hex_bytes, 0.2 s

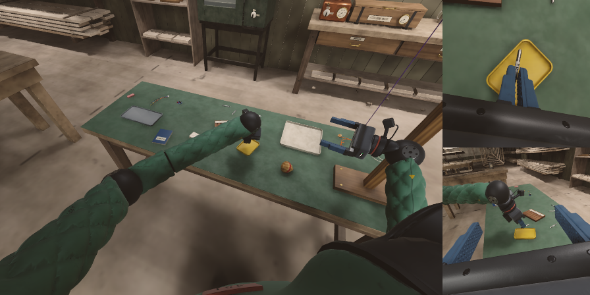R 373 457 489, -82 7 56, 55 -13 82, 110. L 124 683 672, 6 90 44, 99 0 -13, 5. Camera 740, 0 74 67, 100 0 0

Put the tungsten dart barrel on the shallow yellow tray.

8008007FF80080080000077B8628827EA803836F1C
